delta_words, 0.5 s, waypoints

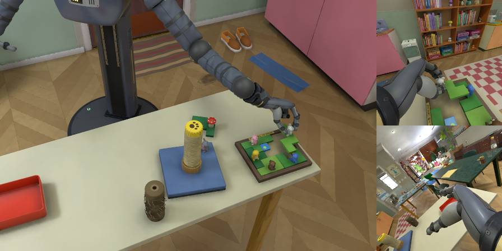R -536 691 909, 82 30 -49, -49 -9 -87, 96, tips 15 -12 123, 21 106 124, 4 106 125, -13 107 122, -28 104 102. L 381 943 889, 38 81 -45, -89 19 -41, 17, tips 15 -30 124, 23 -61 125, 6 -63 125, -10 -43 56, -22 -41 51. Base. Camera 1022, 3 73 69, 100 -4 0

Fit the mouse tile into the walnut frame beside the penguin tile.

R right 0 L down 24 away 1 close 15t499491498i500503499m500506498r500500500l501501501 B500500500
